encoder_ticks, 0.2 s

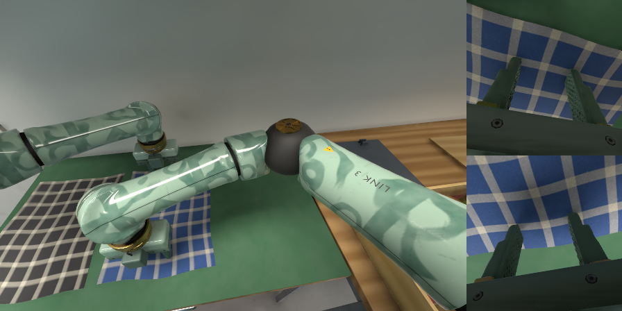R joints 92 -13 -100 90 111 -98 135, 339 142 31, -1 1 -100, -2 -100 -1, 51. L joints 93 23 -96 75 114 -96 82, 579 132 30, 0 0 -100, 0 -100 0, 51. Torso joints 257. Base. Head -10 46. Camera 180 -14 492, 68 -12 -72, -17 -98 0
3093,1899,913,3069,3312,928,3588,51,3112,2314,960,2907,3348,955,2977,51,257,0,0,2048,1933,2571

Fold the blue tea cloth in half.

3076,1901,903,3065,3290,940,3580,51,3097,2311,960,2897,3331,969,2967,51,257,0,0,2048,1934,2571
